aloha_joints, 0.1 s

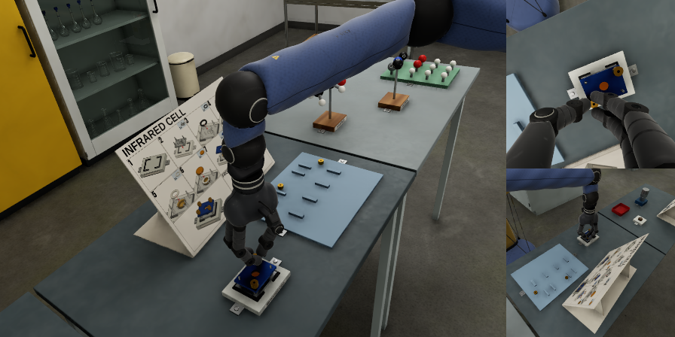R joints 96 -5 -99 65 -84 9 100, 835 224 55, 1 0 -100, 51 86 1, 0, tips 0 -11 176, 15 9 178, -15 12 178. Torso joints 622. Camera 491 718 684, 46 -69 -57, -86 -49 -10
[1.675, -0.079, -1.721, 1.133, -1.465, 0.151, 1.750, 0.00, 0.000, -0.011, 0.176, 0.015, 0.009, 0.178, -0.015, 0.012, 0.178, 0.622]

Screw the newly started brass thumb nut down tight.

[1.673, -0.083, -1.719, 1.129, -1.468, 0.148, 2.166, 0.00, 0.000, -0.007, 0.175, 0.015, 0.007, 0.177, -0.015, 0.007, 0.176, 0.622]
